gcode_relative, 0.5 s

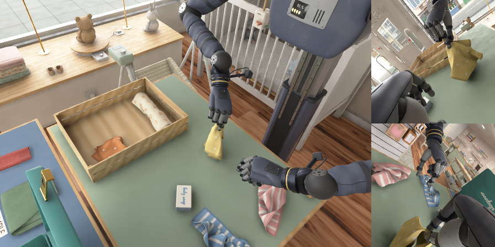R 368 -50 948, 24 9 -97, 54 82 21, 0, tips 15 37 125, 17 51 126, 7 45 63, -10 43 56, -22 42 51. L 426 136 918, 10 -36 -93, -23 90 -38, 30, tips 15 -16 124, 15 -78 125, 7 -44 75, -10 -40 66, -22 -40 59. Base. Camera 872 328 1604, -46 -51 -72, -76 65 3

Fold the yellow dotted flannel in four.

T1 G91 G1 X20.6 Y-4.7 Z25.9 A5.7 B2.9 C-11.3 S0.1
T2 G91 G1 X0.0 Y0.0 Z0.0 A0.0 B0.0 C0.0 S29.8
